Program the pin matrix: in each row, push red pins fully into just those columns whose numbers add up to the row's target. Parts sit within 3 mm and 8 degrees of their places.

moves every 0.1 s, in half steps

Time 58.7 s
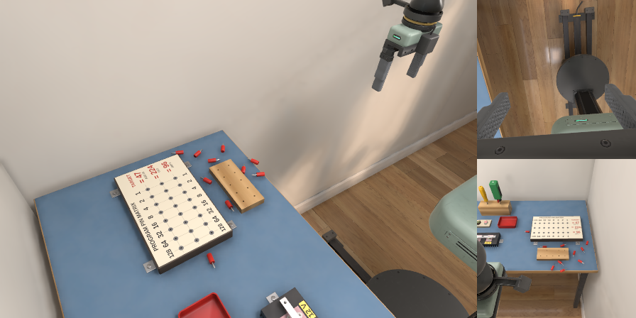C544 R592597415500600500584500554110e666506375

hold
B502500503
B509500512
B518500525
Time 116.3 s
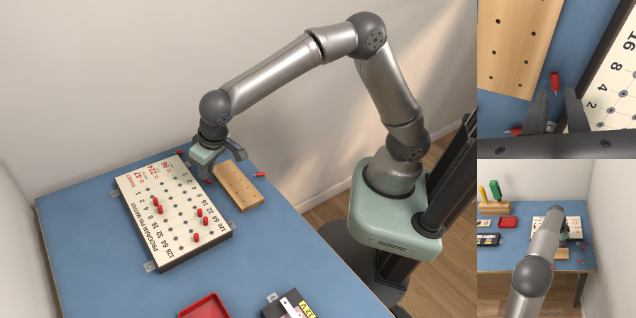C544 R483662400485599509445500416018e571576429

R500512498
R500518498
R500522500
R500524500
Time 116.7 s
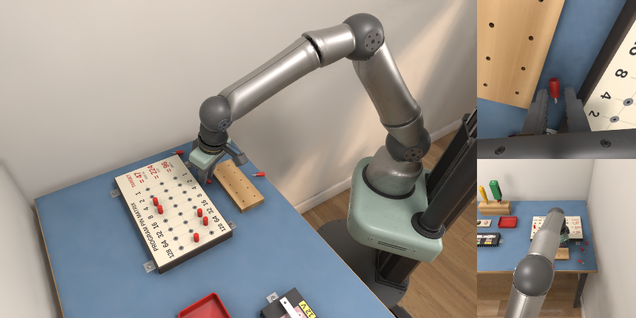C544 R483666400486599509445500416018e570577429

R500522500
R500512500
hold
hold
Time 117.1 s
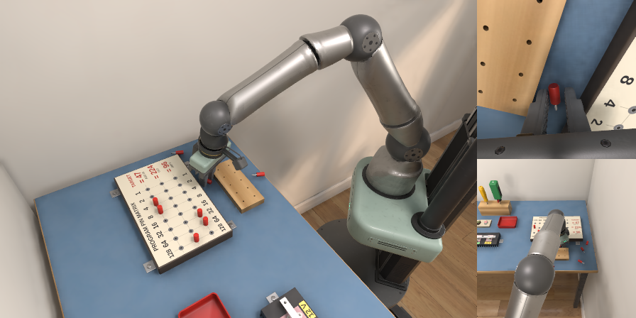C544 R483668400486599509445500416018e569578429

R500500500500500500482
hold
hold
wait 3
R500458502
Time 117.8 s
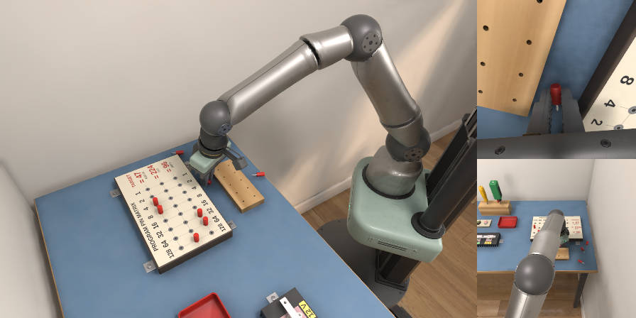C544 R483668400486599509445500416010e569578429

R499418506500506500500
R502404521500526500500
R503418537500548500500
R502444549500564500500
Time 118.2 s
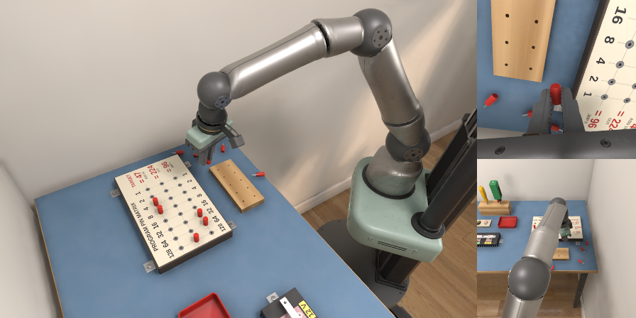C544 R483650404487598512430499428010e574574429

R502476558500574498500
R502500562500578498500
R502514562500576500500
R501544555502568500500
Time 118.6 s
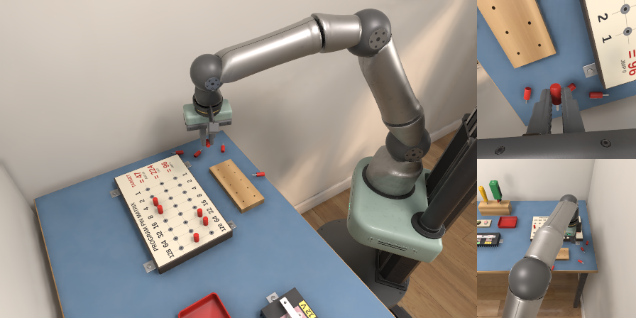C544 R483648417496599516402500478010e572575429

R501572545502556500500
R501586525500534500500
R500580510500512500500
R500554502500502500500
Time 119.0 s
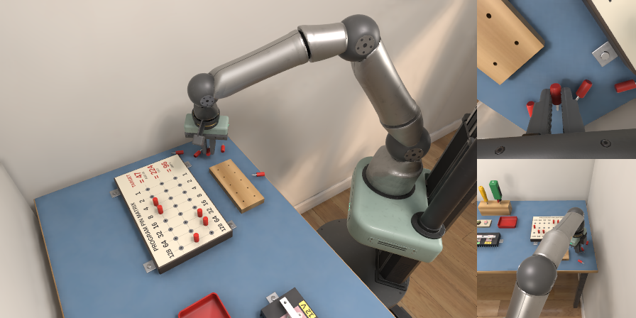C544 R484665424501598517400500506010e567579430

R500524498
hold
R500502500
hold
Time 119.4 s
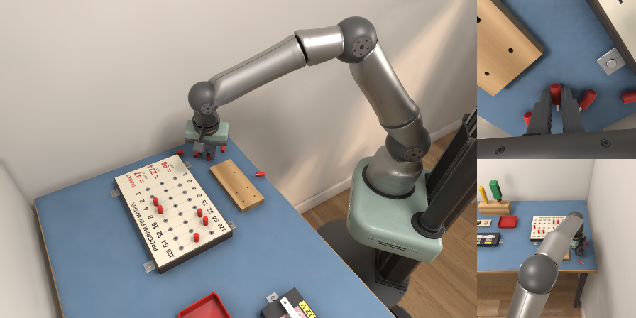C544 R484668424501598517400500506010e567579430

hold
R500500500500500500512
hold
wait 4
R500500500504500499500
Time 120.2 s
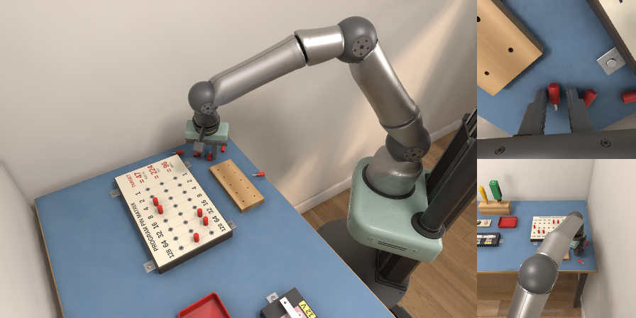C544 R484668424501598517400500506022e567579430

R501496496529500498500
R499492494556500497500
R498490489568500496500
R499494494566500495500
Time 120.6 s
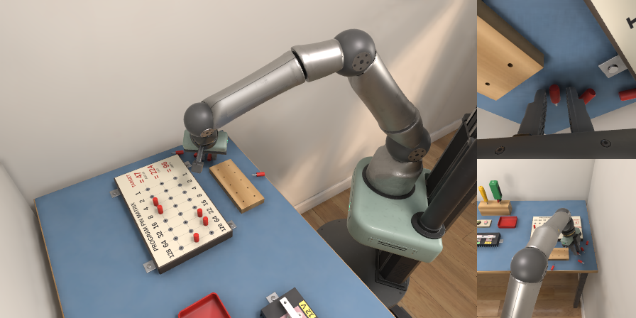C544 R484667423503587549400500506022e563583418

R499498496541500498500
R500502498515500499478
R500502502
hold
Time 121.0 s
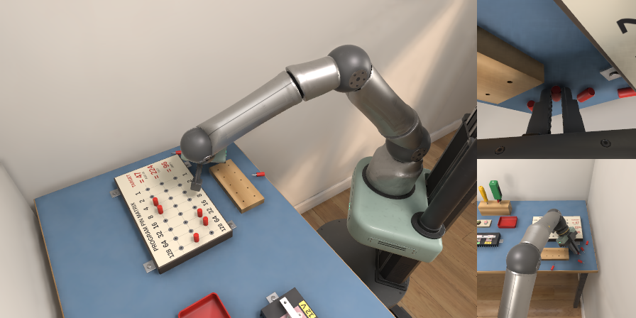C544 R484667422504577564400500506010e561587411

hold
hold
hold
R496460497496500501500
R492418490489500502500
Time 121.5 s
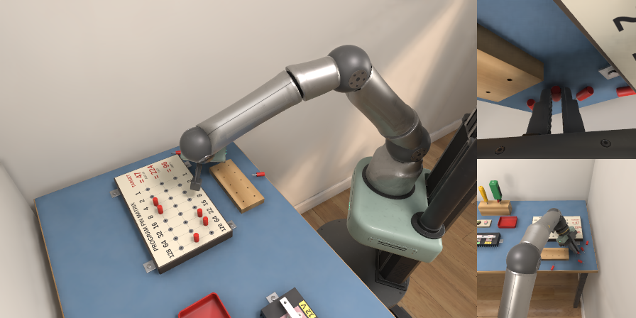C544 R483664422504577564400500506010e561586412

R479410471467504503500
R461432449446506503500
R449456440433506507500
R446476434425508509500
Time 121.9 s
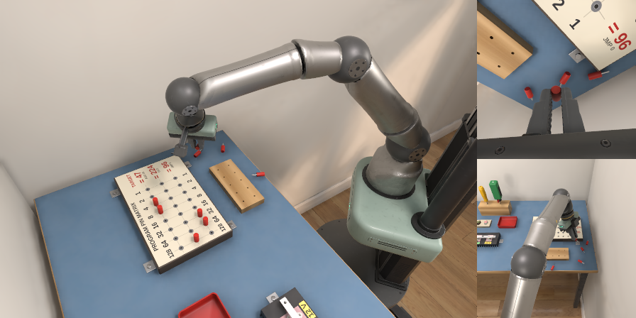C544 R476648412503594533400500509010e561585418

R445488431423508509500
R443492429422508511500
R443498429422508512500
R445502431422508512500
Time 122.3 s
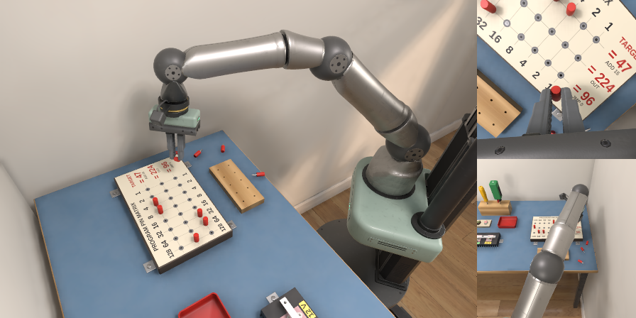C544 R464646397496597477401500515010e555591430

R443506429423508515500
R447514432425508515500
R456528446438506512500
R468542465457506510500
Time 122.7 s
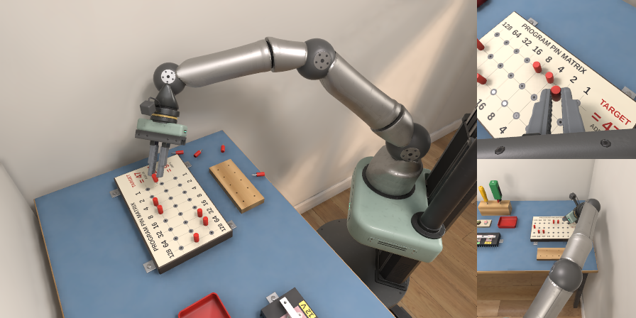C544 R453649383486572432402500520010e550599442

R484536478476504505500
R495518493
R500506498
hold
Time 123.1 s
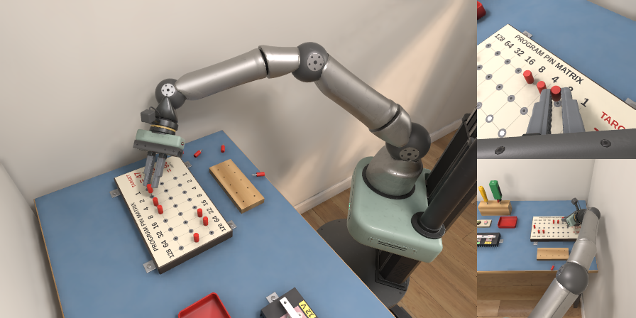C544 R451654381483564425402500522010e548602446

hold
hold
R498506502
R498512502
R498516500
